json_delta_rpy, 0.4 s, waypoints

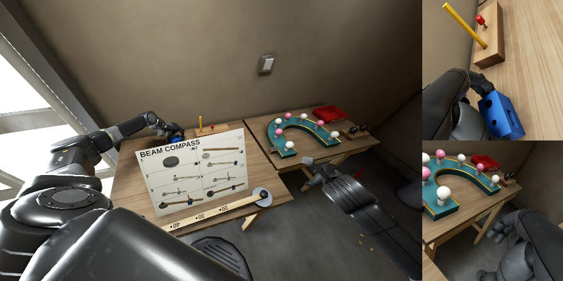R 468 -211 160, 26 12 -96, 87 -46 18, 50, tips 15 14 124, 24 79 125, 7 79 125, -10 40 66, -22 39 60. L 502 471 40, 1 0 -100, -88 48 0, 66, tips 15 -3 124, 24 -81 125, 6 -87 125, -10 -40 66, -21 -39 60. Base. Head 25 47. Camera 64 35 656, 62 29 -73, 42 -91 0

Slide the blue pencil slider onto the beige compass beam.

{"right": {"position": {"x": 0.1, "y": -0.5, "z": -0.1}, "rotation": {"roll": 0.1, "pitch": 0.0, "yaw": 0.0}, "thumb": {"thumb_x": 0.7, "thumb_y": 0.5, "thumb_z": -0.2}, "index": {"index_x": -0.7, "index_y": 0.2, "index_z": 0.0}, "middle": {"middle_x": 0.0, "middle_y": 0.1, "middle_z": 0.0}, "ring": {"ring_x": 0.0, "ring_y": 0.1, "ring_z": 0.1}, "little": {"little_x": 0.2, "little_y": 0.0, "little_z": 0.1}}, "left": {"position": {"x": 0.3, "y": -0.5, "z": 15.7}, "rotation": {"roll": -0.3, "pitch": 0.3, "yaw": 0.2}, "grip": 0.47, "thumb": {"thumb_x": 2.2, "thumb_y": -34.9, "thumb_z": -4.5}, "index": {"index_x": -1.8, "index_y": 20.7, "index_z": -3.9}, "middle": {"middle_x": 0.1, "middle_y": 17.4, "middle_z": -3.0}, "ring": {"ring_x": 0.1, "ring_y": 0.1, "ring_z": -5.2}, "little": {"little_x": 1.5, "little_y": -0.1, "little_z": -5.2}}, "base": {"forward": 0.4, "left": 0.1, "turn_left": 0.0}}
